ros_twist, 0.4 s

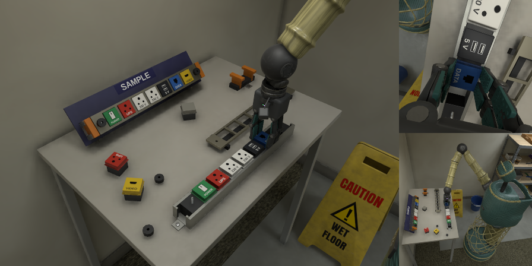R 552 -280 913, 0 0 -100, 100 -8 0, 42. Base. Camera 278 399 1523, 45 -61 -65, -79 -61 2

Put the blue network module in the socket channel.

twist: {linear: {x: 0.000, y: 0.000, z: 0.000}, angular: {x: 0.00, y: 0.00, z: 0.00}}
gripper: {position: 0.054}
cmd_vel: {linear: {x: 0.000, y: 0.000}, angular: {z: 0.000}}
